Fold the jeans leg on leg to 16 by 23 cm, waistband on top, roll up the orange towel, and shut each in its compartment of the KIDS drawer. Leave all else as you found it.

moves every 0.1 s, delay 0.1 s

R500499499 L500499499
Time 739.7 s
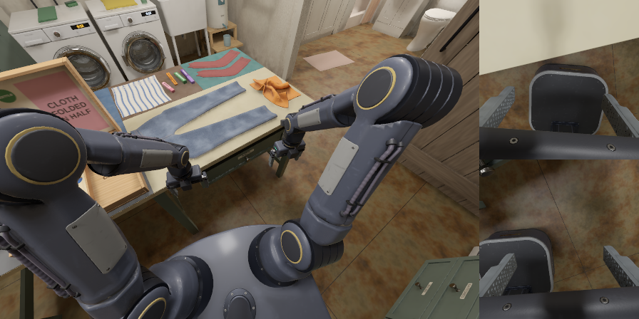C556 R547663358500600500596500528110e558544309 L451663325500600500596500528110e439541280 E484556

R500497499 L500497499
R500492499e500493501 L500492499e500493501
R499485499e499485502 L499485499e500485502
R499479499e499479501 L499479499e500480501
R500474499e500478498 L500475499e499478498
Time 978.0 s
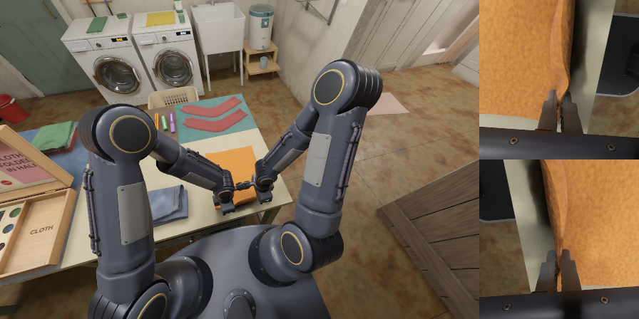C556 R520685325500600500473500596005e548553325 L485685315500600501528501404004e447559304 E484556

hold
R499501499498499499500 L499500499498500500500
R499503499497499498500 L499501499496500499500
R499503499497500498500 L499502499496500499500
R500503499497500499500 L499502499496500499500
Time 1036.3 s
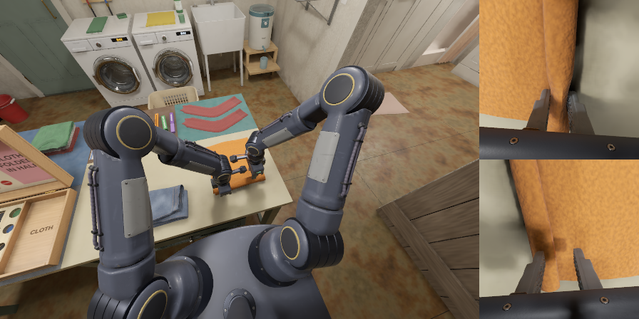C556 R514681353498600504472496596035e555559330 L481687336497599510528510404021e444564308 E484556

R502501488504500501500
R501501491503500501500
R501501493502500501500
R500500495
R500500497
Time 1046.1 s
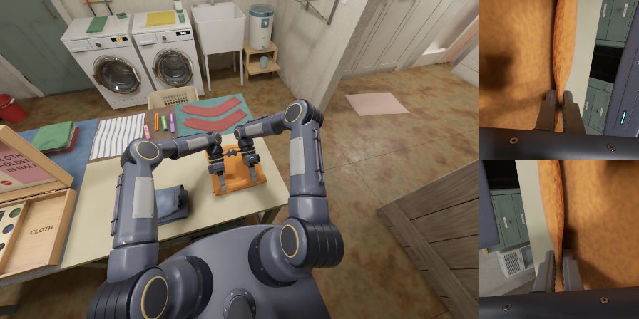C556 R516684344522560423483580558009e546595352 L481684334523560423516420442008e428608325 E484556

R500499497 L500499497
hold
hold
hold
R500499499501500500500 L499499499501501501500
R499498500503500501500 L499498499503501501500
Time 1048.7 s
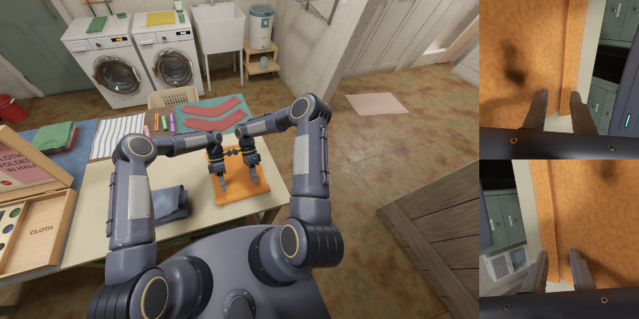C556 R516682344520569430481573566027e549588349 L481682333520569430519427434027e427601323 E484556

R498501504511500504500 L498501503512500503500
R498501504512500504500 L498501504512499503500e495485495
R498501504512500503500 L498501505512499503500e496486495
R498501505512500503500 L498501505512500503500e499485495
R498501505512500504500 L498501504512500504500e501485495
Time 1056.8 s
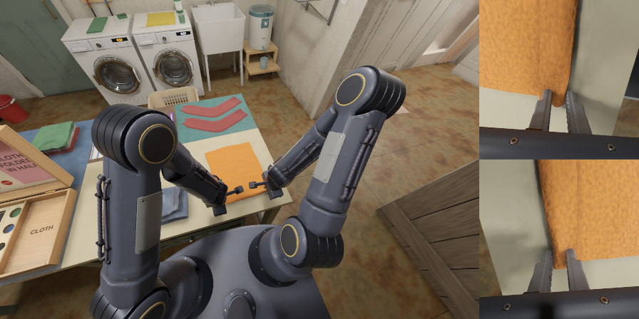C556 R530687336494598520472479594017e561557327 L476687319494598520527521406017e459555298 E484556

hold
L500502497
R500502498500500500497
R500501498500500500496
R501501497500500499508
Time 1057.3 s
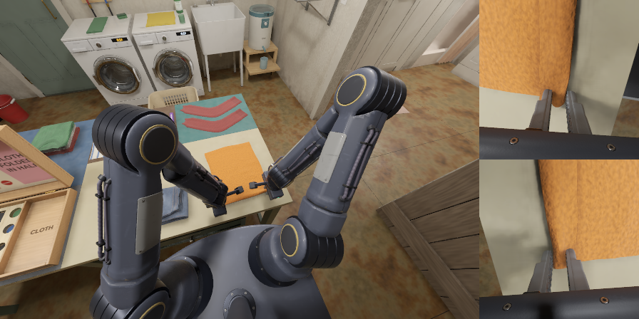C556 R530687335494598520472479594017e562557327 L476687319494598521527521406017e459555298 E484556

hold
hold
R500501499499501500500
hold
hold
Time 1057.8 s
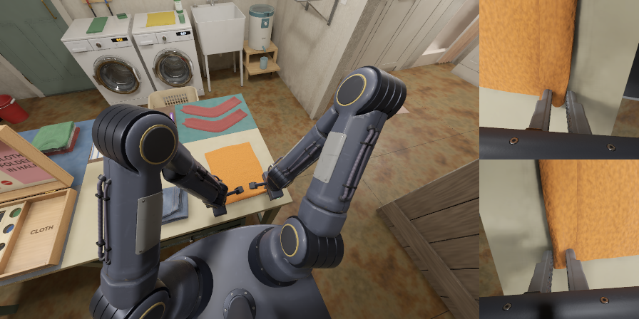C556 R530687335494598520473479594016e562557327 L476687319494598521527521406017e460555298 E484556

hold
R500501499500500500490 L500502497499500500491
L500502497499500500491
L499501498499500500491
R500501498500500500493
L499502498
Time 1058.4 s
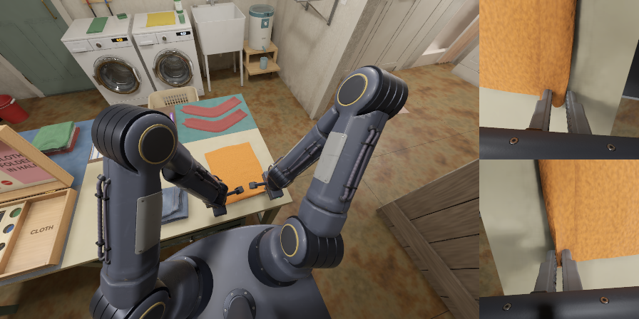C556 R530687335494598521473478594006e562557327 L476687319494598520527521406012e459555298 E484556

R501503499499500499500
R501502499
hold
hold
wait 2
R502500499497501499500 L499499499498500499500
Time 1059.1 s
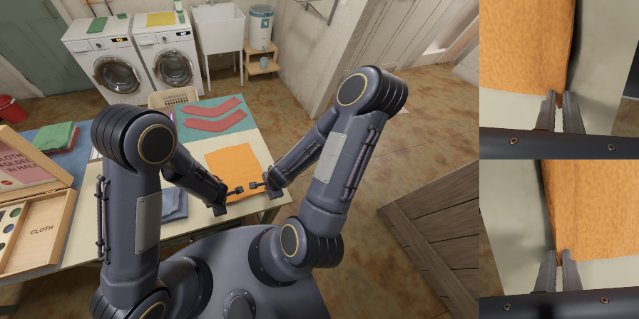C556 R530687335494598520472479594007e561557326 L476687319494598520527521406008e459555298 E484556

R502498499495501498500 L499497499496500498500
R501497500494500498500 L498496500494500498500
R500496501495500498500 L498495501494500499500
R500495502495501498490e479491494 L498495501494500499500
R500495503495501497500e493496497 L498495501494500498495
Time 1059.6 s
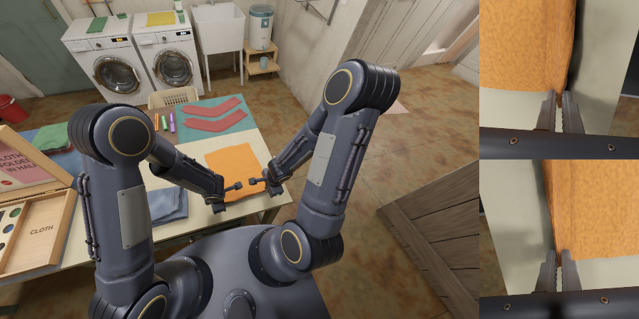C556 R530685335497599512472487595006e553552323 L476685319496599512528513405007e449556301 E484556

R500495505492500497500e514503501 L498495502491500497500
R499495503488500497500 L498495503488500497500
R499495502485500496500 L498495504486500496500
R499495503484500495500 L498495504485500496500
R498496504484500495500 L497496505485500496500
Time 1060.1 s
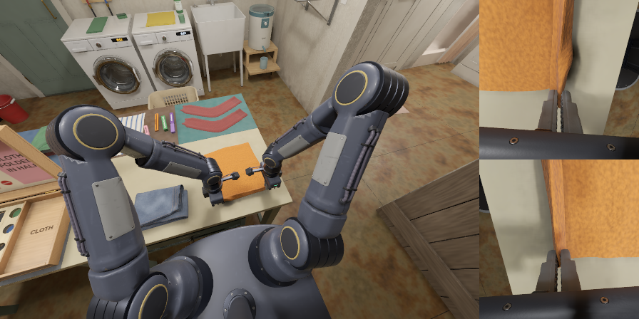C556 R529683338503600492472508596004e558554324 L475683321503600492528492404004e431562305 E484556

R498497504485500496500 L497498505485500496500
R499498504485500496500 L498499504485500495500
R499499505485500495500 L498499504485500495500
R498499505485500495500 L497499505485500496500
R498499505485500495500 L497499505485500496500
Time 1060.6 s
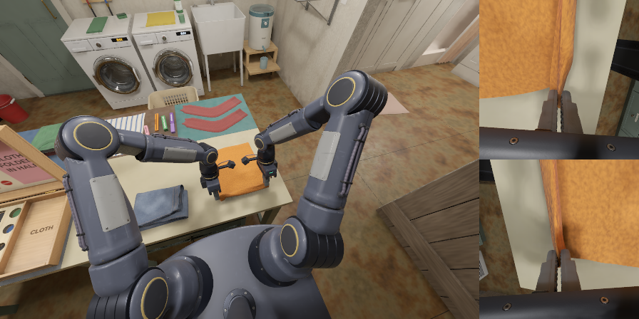C556 R529682341510593466474536590004e560562332 L474682324511593466526464410004e420574311 E484556

R499499505485500496500 L498500505485500496500
R499500505486500496500 L498500505486500496500
R498501507487500496500 L497501506487500496500
R497503508489500496500 L496503508489500497500
R498504508490500497500 L496505508490500498500
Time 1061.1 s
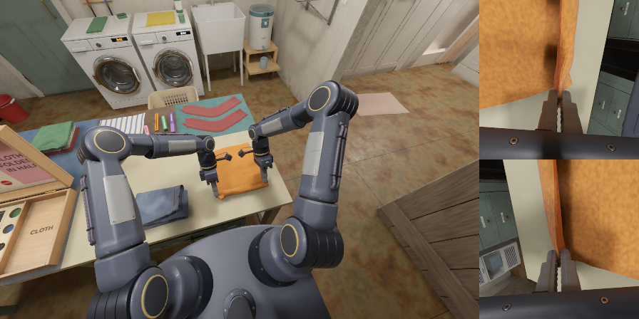C556 R527682344516581443478559577004e556574342 L473682328517580443522441423004e417587317 E484556

R498505506493500498500 L497505506493500498500
R499506505502500500500 L498505505502500501500
R499505504510500502500 L498505504510500503500
R500503503511500503500 L498503503511501503500
R499502502509500502500 L499502502508500502500
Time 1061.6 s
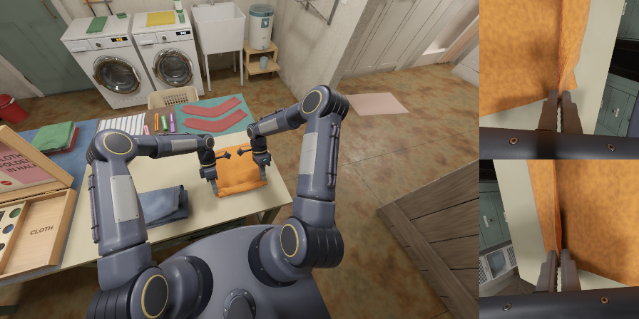C556 R527685348516581444478559578004e554579345 L472685332517581444523442422004e418592319 E484556

L499501502505500502500
hold
hold
R499500501504500501500 L499499500503500501500
R499500502507499502500 L499499501506500502500
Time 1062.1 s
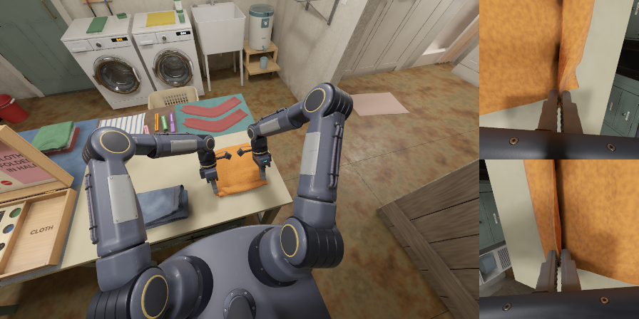C556 R526685348515584448477554581005e554576343 L472685332515585449524447419004e418589318 E484556

R499500503509499503500 L499499502508500503500
R498500504511500503500 L500499502510500503500
R498500503513500504500 L500499502512500503500
R499501501513500504500 L499500501513500503500
R499501500513500504500 L499500500513500504500
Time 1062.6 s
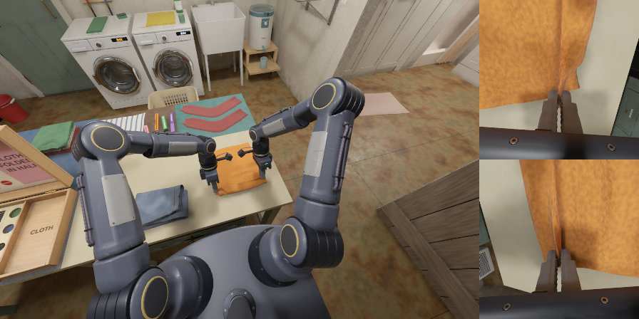C556 R526685350510593464474538589005e556570339 L472685334511593464526462411004e419582316 E484556

R499501500513500504500 L500500500512500504500
R500501500511500503500 L500500499509500503500
R500501499508500502500 L500500499507500502500
L499500499
R499501499502500501500
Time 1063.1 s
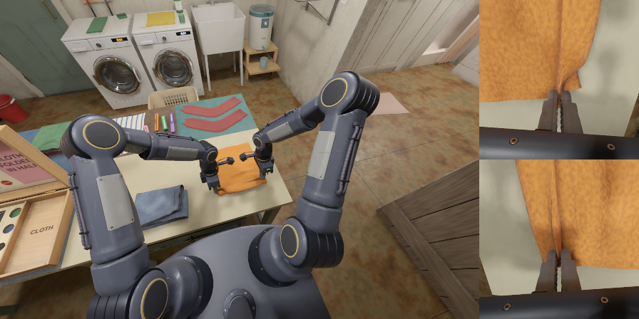C556 R526685350506598480472521594005e558564334 L472685334506598480527479406004e423574312 E484556

hold
hold
R499501502505500501525 L499500502505500502526
R498501505509500503500 L498499505509500503500
R498500507511500503500 L498498506510500503500
R497500507511501503500 L498498507510500503500
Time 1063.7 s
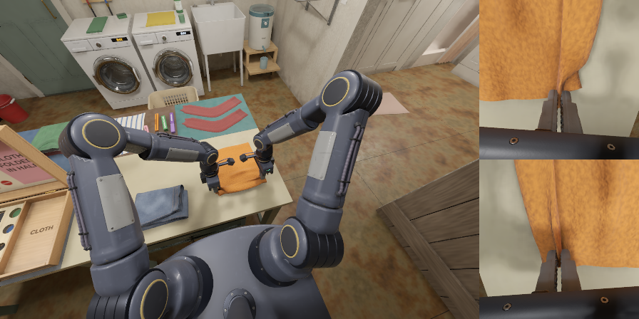C556 R525685351504599486472515595005e558562333 L472685335504599486528485405004e424571311 E484556

L498499504507500502500
R499499500503500501500
hold
hold
hold
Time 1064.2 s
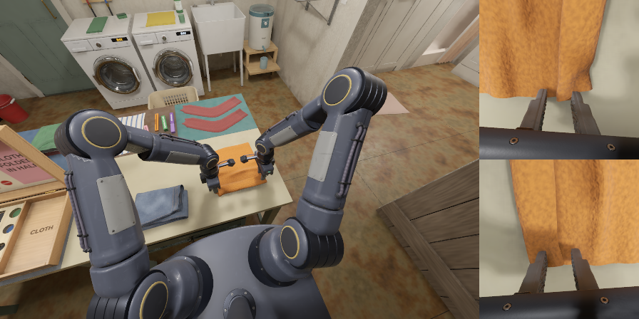C556 R525685353501600496472505596030e557560331 L471685337501600496528495404030e427568309 E484556

L499496499501500501500
L498492499503500502500
L499490498506500502500
L502489497508500502500
L507490494509500502500
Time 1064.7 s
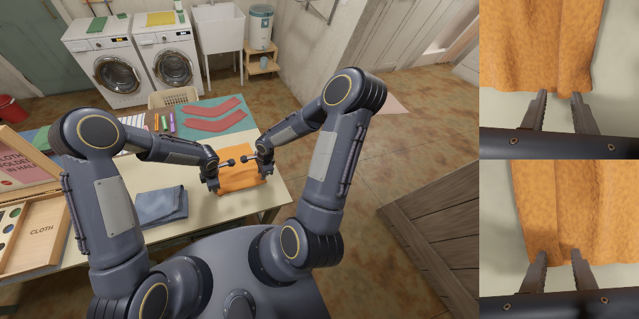C556 R525685353501600496472504596030e557560330 L471682337499600502528502404030e429564307 E484556

L510492492510500503500
L512496491510500503500e527487491
L511498492510500503500
L510501492510500503500
L510502491509500503500
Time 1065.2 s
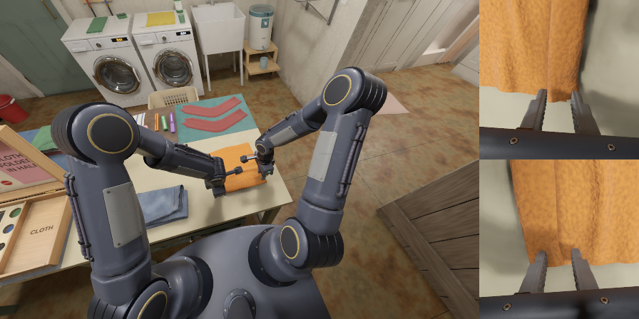C556 R525685353501600496472504596030e557560331 L476679333494598520527521406030e442556301 E484556

L509503492507500502500
L506503494506500501500
L502502496
hold
hold
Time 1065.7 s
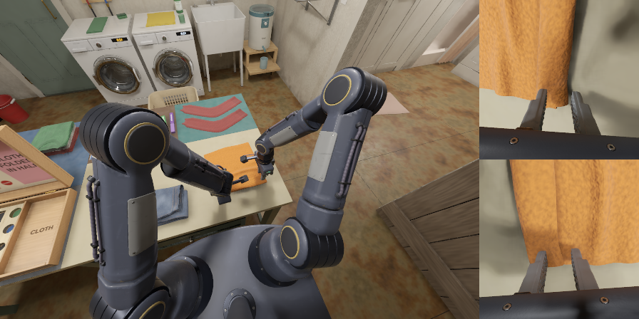C556 R524685353501600496472504596030e556560331 L479681331491595529527531409030e456553297 E484556

hold
L500501500500500500504
L500503501
L499506501499500500500
L499508501
L499508502499500499500
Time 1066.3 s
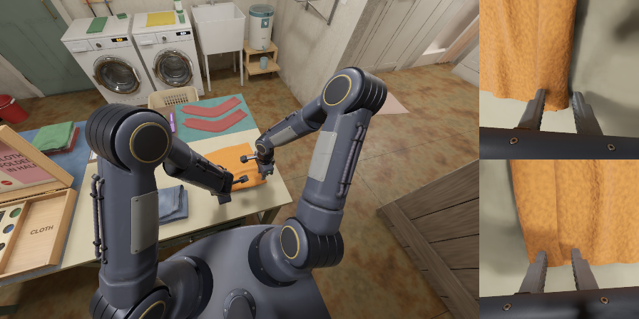C556 R524685353501600496472504596030e557560331 L479683331491595528527530408034e457555298 E484556

L499508502499500499500
L499506501499500500500
L499504500499500500500
L499502500
hold
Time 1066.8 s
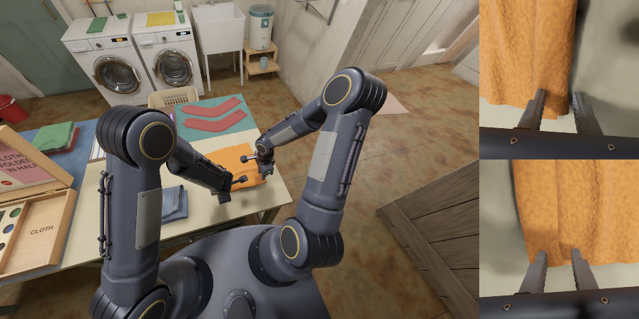C556 R524685353501600496472504596030e557560331 L479686332492596527527528408034e457558301 E484556

hold
hold
R500496499501500500504
R500493500503500501500
R500490499505500502500
R499488497507500502500
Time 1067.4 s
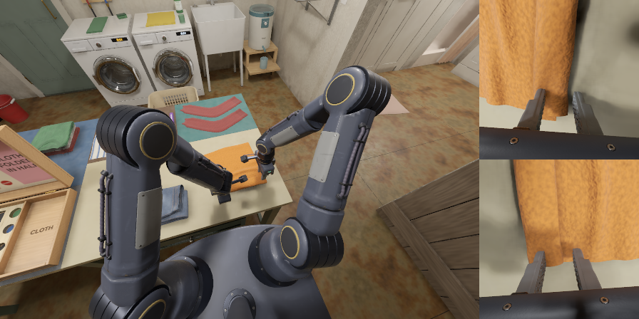C556 R525683353500600499472501596034e557558329 L479686333492596527527528408034e457558301 E484556

R499489494509500502500
R498492490510500502500
R498495489510500502500
R497498488509500503500
R497500489507500503500
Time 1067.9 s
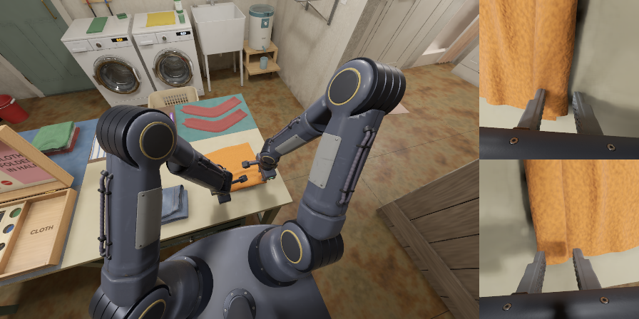C556 R524679350496599515472484595034e553550321 L479686333492596527527528408034e457558302 E484556

R498502488e482496496
R499503487502500500500e516506505
R499502492505500501500e537512509 L500500499
R499500497507500502500e528510508
R497501497505500502500
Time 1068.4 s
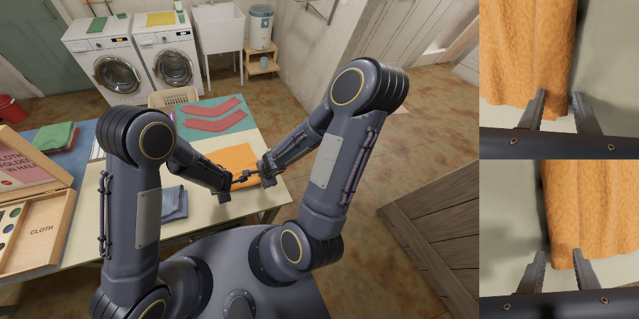C556 R523680345493597524473475593034e553550321 L479686333492596527527528408034e457558301 E484556

hold
hold
hold
R499501499
R499503500
R499505501
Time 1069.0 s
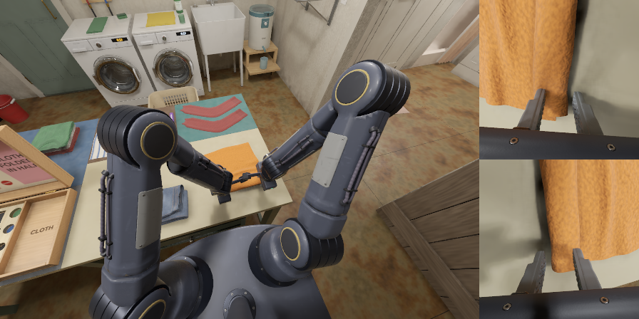C556 R523681344492596527473472592034e557552323 L479686333492596527527528408034e457558302 E484556

R499507501
R499508500
R499508501
R499506501
R500504500500501499500
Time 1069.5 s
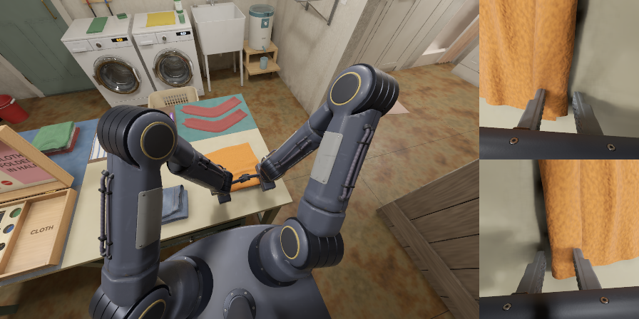C556 R522685345492596526473472592034e558557327 L479686333492596527527528408034e457558302 E484556

hold
R499500499
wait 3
R500500499
R500501500 L499501499
R499502500 L499502499
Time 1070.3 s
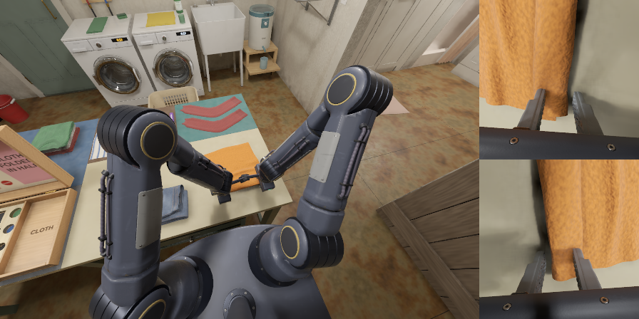C556 R522686346493596526474473592034e557558329 L479686333492596527527528408034e458558302 E484556

hold
L500502500
hold
hold
R500501499500500500497 L500501499500500500497
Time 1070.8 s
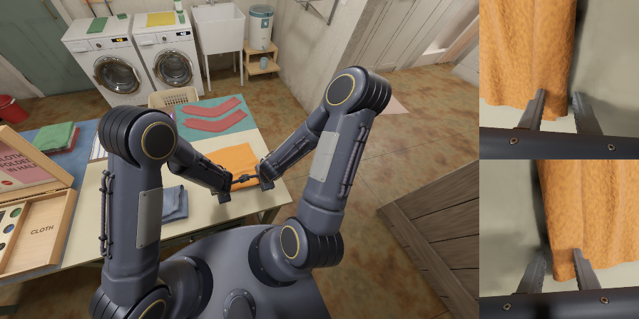C556 R522687346493596527474473592034e557559330 L479687333492596526527528408034e458558302 E484556

hold
R500501498
R499500498500500500497 L500501499500500500497
hold
R500500499500500500497 L499500499500500500497
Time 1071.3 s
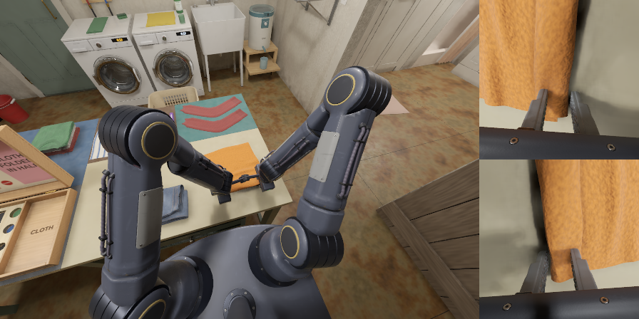C556 R522687346493596526473473592028e557559330 L479687333492596526527527408028e458558302 E484556

R500500499
R500500499500500500497 L499501499500500500497
hold
R500501499500500500497 L500501499500500500497
hold
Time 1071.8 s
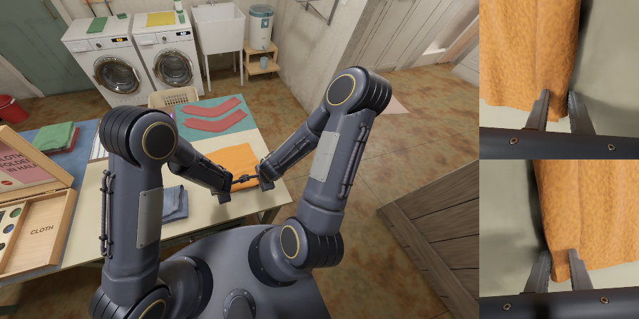C556 R522687346493596527473472592022e558559330 L479687333492596526526528408023e458558302 E484556

R500501499500500500497 L499501499500500500497
hold
R499502499500500500497 L499502499500500500497
hold
R500501499 L499501499500500500497
